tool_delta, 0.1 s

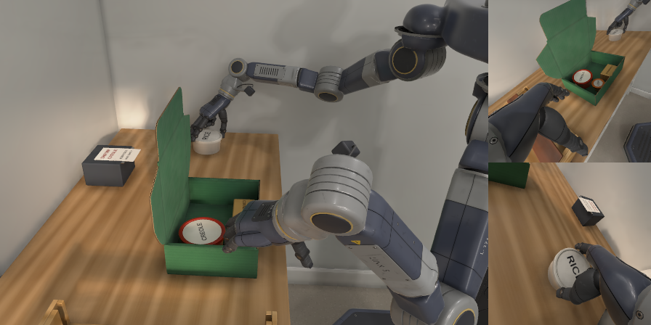R -93 561 1202, 0 100 0, -84 0 -54, 96, tips 17 17 126, 24 130 110, 3 129 119, -9 33 68, -19 34 61. L 53 417 477, 18 94 29, 84 0 -54, 96, tips 15 12 123, 21 -106 124, 4 -106 125, -13 -107 122, -28 -104 102. Base. Camera 608, 1 48 88, 100 -2 0

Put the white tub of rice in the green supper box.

R500500493500500500487t499516498i500500500m501487506r500500499l501500500 L500500500 B500500500
